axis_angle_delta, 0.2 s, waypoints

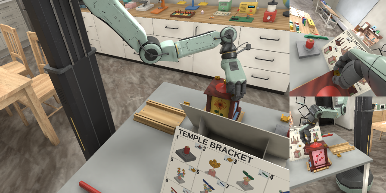R 628 234 196, 1 1 -100, 53 -85 0, 16, tips 19 39 148, 31 74 150, 8 74 150, -13 52 67. Base. Camera 744 -626 824, -47 65 -60, 85 51 -11

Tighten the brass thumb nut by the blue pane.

position: -0.1 0.1 0.1; rotation: -0.02 0.03 -1.00 18.0; gripper: 0.2; thumb: 0.1 1.2 -0.4; index: -0.1 -0.7 -0.2; middle: 0.0 -0.8 -0.3; ring: 0.0 0.0 0.0
base: 0.0 0.0 0.0
